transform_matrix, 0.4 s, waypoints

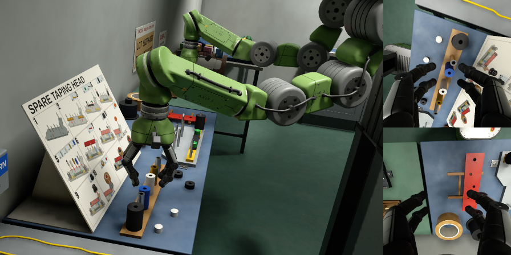R 571 -351 129, -1 0 -100, 0 100 0, 77, tips 18 -46 147, 18 47 147, -18 46 147, -18 -46 147. L 551 414 99, -1 -1 -100, 97 26 -1, 42, tips 19 29 146, 18 -29 146, -18 -30 146, -18 30 147. Base. Camera 415 1180 525, 7 -93 -35, -98 -12 13
right matrix: -1.000 0.000 -0.005 0.571 0.000 1.000 -0.002 -0.351 0.005 -0.002 -1.000 0.129; gripper: 0.077; thumb: 0.018 -0.046 0.147; index: 0.018 0.047 0.147; middle: -0.018 0.046 0.147; ring: -0.018 -0.046 0.147
left matrix: -0.260 0.966 -0.010 0.551 0.966 0.259 -0.012 0.414 -0.009 -0.013 -1.000 0.099; gripper: 0.042; thumb: 0.019 0.029 0.146; index: 0.018 -0.029 0.146; middle: -0.018 -0.030 0.146; ring: -0.018 0.030 0.147
base: 0.000 0.000 0.000

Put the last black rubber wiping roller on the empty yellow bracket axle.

right matrix: -1.000 0.000 -0.006 0.571 0.000 1.000 -0.003 -0.351 0.006 -0.003 -1.000 0.129; gripper: 0.076; index: 0.018 0.047 0.146
left matrix: -0.260 0.966 -0.004 0.559 0.966 0.260 -0.003 0.483 -0.002 -0.004 -1.000 0.082; gripper: 0.043; thumb: 0.019 0.030 0.146; index: 0.018 -0.030 0.146; ring: -0.018 0.031 0.147
